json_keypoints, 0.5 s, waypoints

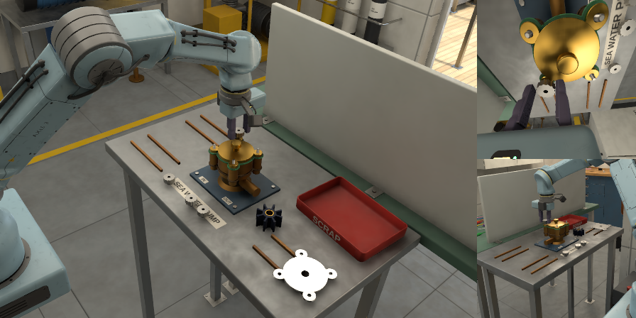R 602 -125 117, 0 0 -100, -100 -3 0, 34. Base. Camera 31 -811 717, 52 60 -60, 78 -63 4
{"arm": {"points": [601.5, -124.6, 237.0, 628.8, -124.0, 117.0, 574.6, -125.4, 116.9]}, "base": [0.0, 0.0, 0.000]}

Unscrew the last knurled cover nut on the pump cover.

{"arm": {"points": [608.2, -110.9, 237.0, 622.7, -133.9, 117.1, 594.0, -88.0, 117.0]}, "base": [0.1, 0.0, 0.000]}
